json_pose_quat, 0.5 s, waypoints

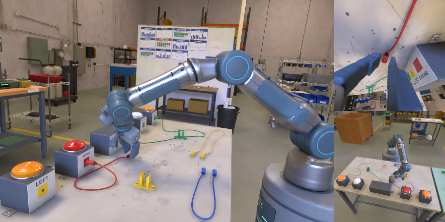R 713 -40 31, -3 -54 -84, 83 -48 28, 23. Base. Camera 546 781 384, 3 -98 -22, -100 -5 7
{"arm": {"position": [0.713, -0.040, 0.031], "rotation": [0.244, 0.849, 0.447, -0.144], "gripper": 0.023}, "base": [0.000, 0.000, 0.000]}

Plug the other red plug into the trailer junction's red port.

{"arm": {"position": [0.710, -0.039, 0.015], "gripper": 0.018}}
